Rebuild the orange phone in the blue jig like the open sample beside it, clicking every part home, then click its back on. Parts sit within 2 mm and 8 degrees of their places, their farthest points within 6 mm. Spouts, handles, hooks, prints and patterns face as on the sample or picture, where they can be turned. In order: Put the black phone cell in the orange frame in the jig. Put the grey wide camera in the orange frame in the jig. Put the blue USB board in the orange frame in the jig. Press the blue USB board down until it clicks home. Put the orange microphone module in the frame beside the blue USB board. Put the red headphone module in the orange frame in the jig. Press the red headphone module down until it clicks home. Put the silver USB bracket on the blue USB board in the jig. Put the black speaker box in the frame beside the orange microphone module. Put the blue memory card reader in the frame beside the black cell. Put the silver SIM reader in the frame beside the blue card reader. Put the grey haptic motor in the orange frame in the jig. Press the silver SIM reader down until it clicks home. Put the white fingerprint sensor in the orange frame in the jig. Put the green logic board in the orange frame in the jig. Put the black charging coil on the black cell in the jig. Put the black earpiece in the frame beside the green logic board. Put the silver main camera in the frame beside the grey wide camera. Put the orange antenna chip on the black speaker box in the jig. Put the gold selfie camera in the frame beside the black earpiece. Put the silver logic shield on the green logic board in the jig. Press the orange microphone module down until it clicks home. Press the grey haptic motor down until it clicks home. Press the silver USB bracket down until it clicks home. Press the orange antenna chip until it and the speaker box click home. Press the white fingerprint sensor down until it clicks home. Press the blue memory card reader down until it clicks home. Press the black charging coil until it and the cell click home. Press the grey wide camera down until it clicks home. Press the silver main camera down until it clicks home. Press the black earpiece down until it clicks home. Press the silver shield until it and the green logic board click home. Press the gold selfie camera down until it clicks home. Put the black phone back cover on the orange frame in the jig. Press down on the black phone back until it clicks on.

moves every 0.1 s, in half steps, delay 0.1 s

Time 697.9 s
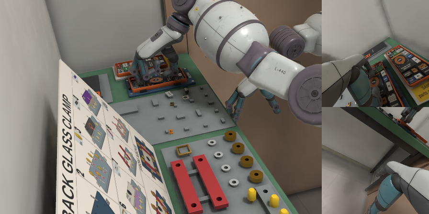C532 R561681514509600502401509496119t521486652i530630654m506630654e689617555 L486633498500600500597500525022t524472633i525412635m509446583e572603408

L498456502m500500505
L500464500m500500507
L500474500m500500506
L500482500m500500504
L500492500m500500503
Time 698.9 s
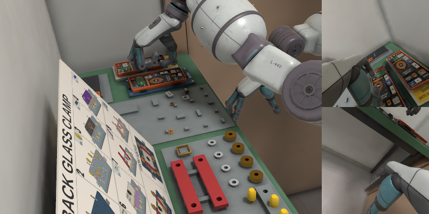C532 R561681514509600502401509496119t521486652i530630654m506630654e689617555 L486625497500600500598500521022t524472633i525412635m509446593e569600407

L497538493500518500500
L498528498
L502520500
L502510500
hold
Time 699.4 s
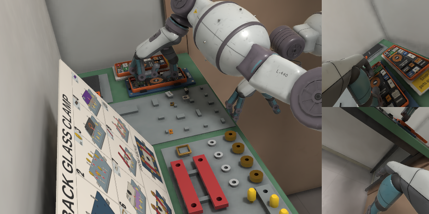C532 R561681514509600502401509496119t521486652i530630654m506630654e689617555 L486633496500600500599500510022t524472633i525412635m509446593e572601402

hold
hold
Lt500497500i501503500
Lt500495500i501505500
hold
Lt500499500i500502500
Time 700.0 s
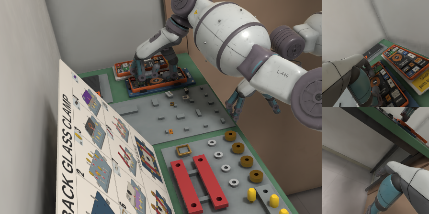C532 R561681514509600502401509496119t521486652i530630654m506630654e689617555 L486633496500600500599500511019t524469633i526414636m509446593e572602402

Li500502499m500500499
Lt500499499i500503498m500500496
Lt500498499i500504499
Lt500497499m500500496
Lm500500496
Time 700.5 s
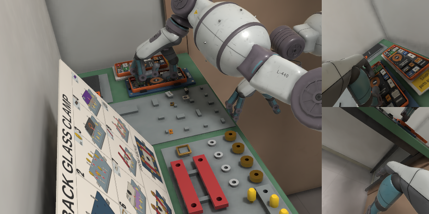C532 R561681514509600502401509496119t521486652i530630654m506630654e689617555 L486633496500600500599500511019t524470633i525415635m509446589e572602402

Lt500497499m500500496
Lm500500496
L500498500
L500480502500498500500e490490503
L501462504500492500500e484488510
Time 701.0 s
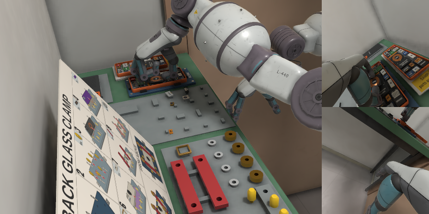C532 R561681514509600502401509496119t521486652i530630654m506630654e689617555 L486633496500600500599500511017t524469633i525416635m509446584e572602402

L501452508500482500500
L503462507500476498500
L501470506500482500500
L500480502498490500500
L500492500
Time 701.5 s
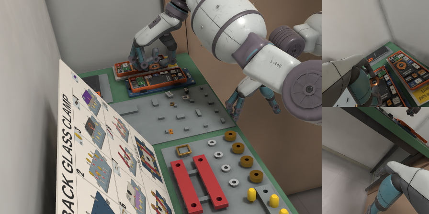C532 R561681514509600502401509496119t521486652i530630654m506630654e689617555 L486623498500600500597500524017t524469633i525416635m509446584e569600407

hold
hold
hold
L500518502
L500536502
L500548500
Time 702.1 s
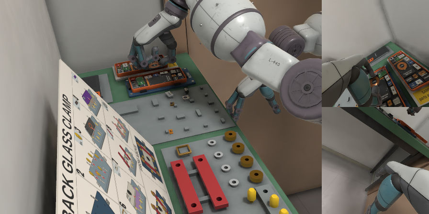C532 R561681514509600502401509496119t521486652i530630654m506630654e689617555 L486623498500600499597500525017t524469633i525416635m509446584e569600409

L500542500
L500532500502500502500e509506493
L500522500
hold
L500504500
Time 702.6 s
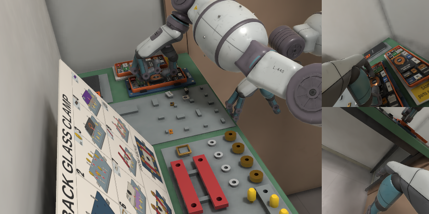C532 R561681514509600502401509496119t521486652i530630654m506630654e689617555 L486633498499600500597501525017t524469633i525416635m509446584e572602408

hold
hold
Lt500499500i500502500
Lt499500500i500501500
Lt500501500i500499500
hold
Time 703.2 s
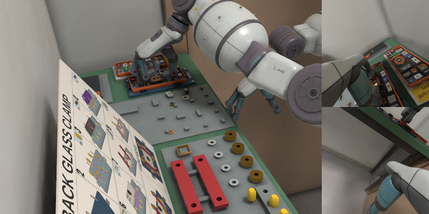C532 R561681514509600502401509496119t521486652i530630654m506630654e689617555 L486633498499600500597501525017t524469633i525416636m509446584e572602408

Lt500501500i500499500
Lt500502500i500499500
Lt500503500i499497500
Lt500502500
Li500498500
